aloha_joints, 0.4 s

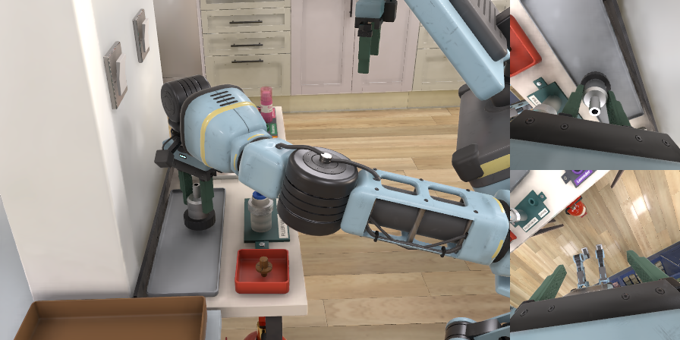R joints 163 31 -82 96 -52 111 -105, 412 -132 1131, 0 0 -100, 0 -100 0, 110. L joints 137 19 -93 53 -81 99 -75, 666 182 929, -1 1 -100, 94 -34 -1, 40. Torso joints 285. Base. Camera 255 940 1477, 31 -81 -49, -94 -34 -3
[2.393, 0.324, -1.617, 0.929, -1.422, 1.722, -1.309, 0.36, 2.844, 0.536, -1.432, 1.678, -0.905, 1.941, -1.828, 1.00, 0.285, 0.000, 0.000, 0.000]

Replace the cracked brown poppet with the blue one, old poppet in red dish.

[2.533, 0.312, -1.609, 0.938, -1.339, 1.837, -1.270, 0.00, 2.843, 0.537, -1.433, 1.680, -0.905, 1.940, -1.826, 1.00, 0.286, 0.000, 0.000, 0.000]
